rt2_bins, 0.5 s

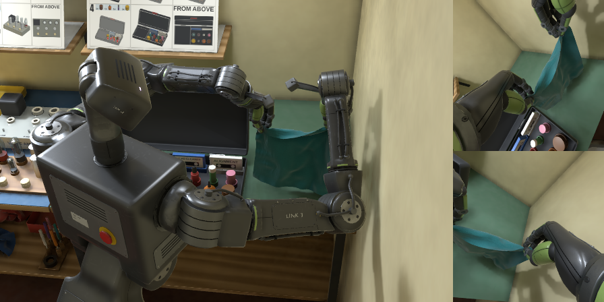R 566 -241 1067, 1 1 -100, 95 30 1, 0, tips 16 46 121, 20 57 125, 4 54 124, -13 52 122, -28 54 109. L 487 -81 1040, -1 -1 -100, -100 9 1, 0, tips 17 -44 122, 22 -58 125, 4 -53 124, -12 -53 122, -28 -54 109. Base. Camera -543 -721 1953, 62 46 -63, 57 -82 -4

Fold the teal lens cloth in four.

0 119 122 128 128 128 130 255 128 128 128 128 128 128 128 128 128 128 128 128 128 128 128 113 116 125 129 128 131 255 128 128 128 128 128 128 128 128 128 128 128 128 128 128 128 128 128 128
